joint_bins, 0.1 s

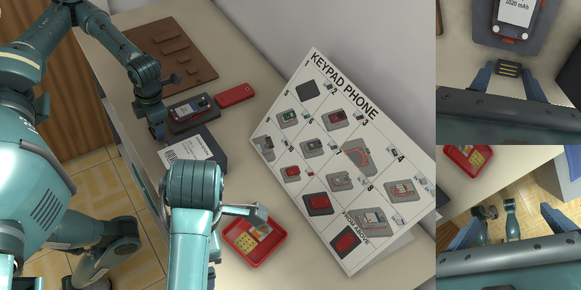R joints 94 45 -64 115 -74 115 -106, 374 -182 220, 0 0 -100, 0 -100 0, 110. L joints 81 71 -91 132 82 -85 78, 329 261 16, 0 0 -100, 28 -96 0, 54. Torso joints 255. Base. Camera 348 -430 841, 13 58 -80, 98 -21 0

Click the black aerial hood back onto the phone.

128 128 128 128 128 128 128 255 128 128 128 128 128 128 128 124 128 128 128 128
